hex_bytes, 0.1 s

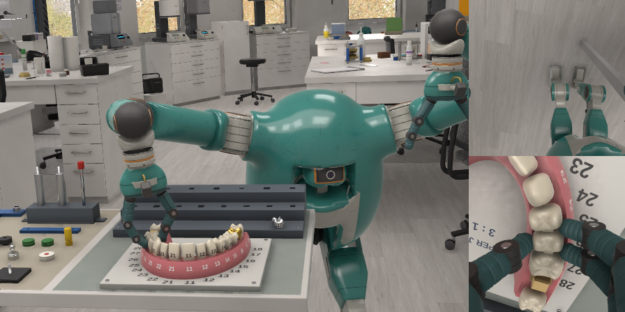R -181 443 1264, 9 100 2, -96 9 -27, 20, tips 0 -19 146, 12 18 147, -12 18 147. L 426 302 1382, 0 100 0, -100 0 -3, 126, tips 0 75 145, 12 -74 147, -12 -74 147. Base. Camera 510, -1 22 97, 100 4 0

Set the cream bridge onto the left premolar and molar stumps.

8007FF7F4800800800D178007EC80580080F80380080F802800800800800800800000800800800800800800800800800800800800
